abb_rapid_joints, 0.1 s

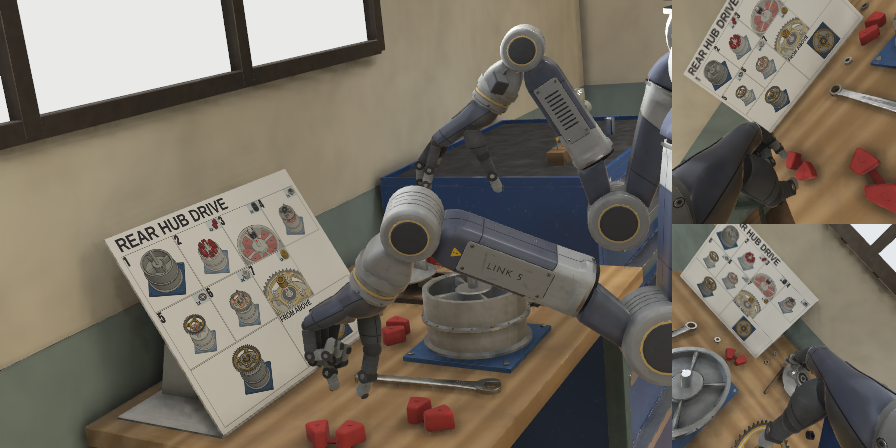R joints 0 30 -4 122 0 -115 4, 453 -181 217, 0 0 -100, 100 0 0, 96, tips 15 -12 123, 21 106 124, 4 106 125, -13 107 122, -28 104 102. L joints 16 20 -4 97 16 -82 -36, 528 255 79, 7 14 -99, -91 41 0, 18, tips 15 -23 124, 15 -69 126, 6 -43 74, -10 -40 66, -22 -39 60. Torso joints 620. Base. Camera 171 1263 544, 32 -92 -24, -95 -29 -12
T_ROB_R: MoveAbsJ [0.5,30.2,-4.0,121.7,-0.2,-115.0,3.5], vmax, fine, tool0;
T_ROB_R: g_MoveTo 96.0;
T_ROB_R: Set_thumb [14.9,-12.0,123.1];
T_ROB_R: Set_index [21.1,105.6,124.2];
T_ROB_R: Set_middle [3.9,106.2,125.3];
T_ROB_R: Set_ring [-12.6,106.7,121.6];
T_ROB_R: Set_little [-28.2,104.3,102.2];
T_ROB_L: MoveAbsJ [16.1,20.4,-4.4,96.8,16.2,-81.7,-36.3], vmax, fine, tool0;
T_ROB_L: g_MoveTo 18.0;
T_ROB_L: Set_thumb [15.0,-23.3,124.2];
T_ROB_L: Set_index [15.3,-69.3,125.5];
T_ROB_L: Set_middle [6.3,-43.3,74.2];
T_ROB_L: Set_ring [-9.8,-40.2,65.9];
T_ROB_L: Set_little [-21.6,-39.2,59.5];
Set_torso [620.0];
Set_base [0.0,0.0,0.0];

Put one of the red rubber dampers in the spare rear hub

T_ROB_L: MoveAbsJ [16.2,20.2,-4.3,96.4,16.3,-81.1,-36.6], vmax, fine, tool0;
T_ROB_L: Set_thumb [14.8,-23.4,123.8];
T_ROB_L: Set_index [14.7,-69.8,125.4];
T_ROB_L: Set_middle [6.1,-43.1,73.4];
T_ROB_L: Set_ring [-9.9,-40.2,66.0];
T_ROB_L: Set_little [-21.4,-39.2,59.6];
Set_base [0.1,0.0,0.0];
